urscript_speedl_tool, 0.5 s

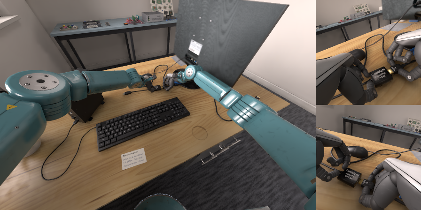R 41 443 530, -48 87 -11, -26 -2 97, 7, tips 18 31 106, 18 62 108, 6 45 62. L -32 438 514, 46 88 10, 22 0 -98, 4, tips 18 -33 106, 18 -61 108, 6 -43 74. Base. Camera 442, 0 76 66, 100 0 0

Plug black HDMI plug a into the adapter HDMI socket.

speedl(in_tool([0.004, -0.002, 0.000, 0.00, 0.00, 0.00]), a=5) # right
rq_move(255) # right
set_thumb([0.000, 0.000, 0.000]) # right
set_index([0.000, 0.000, 0.000]) # right
set_middle([0.000, 0.000, 0.000]) # right
speedl(in_tool([0.000, 0.000, 0.000, 0.00, 0.00, 0.00]), a=5) # left
rq_move(243) # left
set_thumb([0.000, 0.000, 0.000]) # left
set_index([0.000, 0.000, 0.000]) # left
set_middle([0.000, 0.000, 0.000]) # left
set_base([0.000, 0.000, 0.000])
